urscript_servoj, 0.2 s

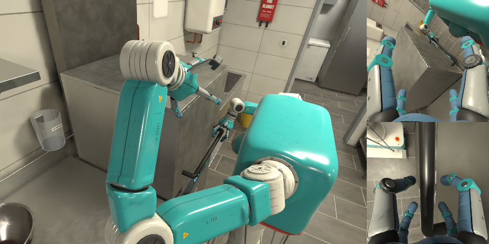R joints -14 56 -1 131 -119 80 -107, 298 -363 174, 24 26 -93, 73 -68 0, 59, tips 0 -36 123, 36 0 123, 0 36 123, -36 0 123. L joints 69 72 3 108 -36 91 -109, 270 229 708, -3 -85 -52, -98 11 -13, 126, tips 0 73 123, 73 0 123, 0 -73 123, -73 0 123. Torso joints 595. Camera 84 703 936, 33 -77 -54, -90 -44 8
servoj([-0.2387, 0.9765, -0.0097, 2.2891, -2.0716, 1.4009, -1.8662]) # right
rq_move(136) # right
set_thumb([0.000, -0.036, 0.123]) # right
set_index([0.036, 0.000, 0.123]) # right
set_middle([0.000, 0.036, 0.123]) # right
set_ring([-0.036, 0.000, 0.123]) # right
servoj([1.1969, 1.2642, 0.0457, 1.8885, -0.6357, 1.5836, -1.8943]) # left
rq_move(0) # left
set_thumb([0.000, 0.073, 0.123]) # left
set_index([0.073, 0.000, 0.123]) # left
set_middle([0.000, -0.073, 0.123]) # left
set_ring([-0.073, 0.000, 0.123]) # left
set_torso([0.595])

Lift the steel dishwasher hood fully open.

servoj([-0.2221, 0.9477, -0.0616, 2.2514, -2.1182, 1.3763, -1.8797]) # right
rq_move(181) # right
set_thumb([0.000, -0.023, 0.123]) # right
set_index([0.024, 0.000, 0.123]) # right
set_middle([0.000, 0.024, 0.123]) # right
set_ring([-0.024, 0.000, 0.123]) # right
